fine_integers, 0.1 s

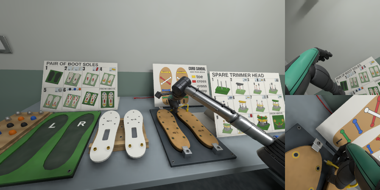R 695 -279 20, -2 -28 -96, 100 -6 0, 5, tips 18 32 105, 18 61 106, 6 44 73, -10 40 65, -22 39 59. L 474 236 454, 76 1 -65, -65 0 -76, 96, tips 15 12 123, 21 -106 124, 4 -106 125, -13 -107 122, -28 -104 102. Base. Head -8 6. Camera 236 -12 327, 91 -14 -40, -13 -99 4
69542,-27870,2047,21390,20077,-3118,495,1765,3244,10508,1814,6123,10629,643,4356,7332,-955,4007,6490,-2156,3917,5872,47372,23620,45383,-17177,17056,-7788,9600,1511,1203,12308,2106,-10567,12423,399,-10622,12529,-1252,-10688,12155,-2811,-10441,10219,0,0,0,-1407,983

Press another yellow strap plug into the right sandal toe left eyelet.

69532,-28181,1556,21384,20067,-3134,445,1773,3323,10650,1823,6017,10759,619,4353,7443,-960,4003,6609,-2152,3895,6018,47422,23563,45363,-17180,17073,-7803,9600,1511,1203,12308,2106,-10567,12423,399,-10622,12529,-1252,-10688,12155,-2811,-10441,10219,-3,6,-5,-1396,987
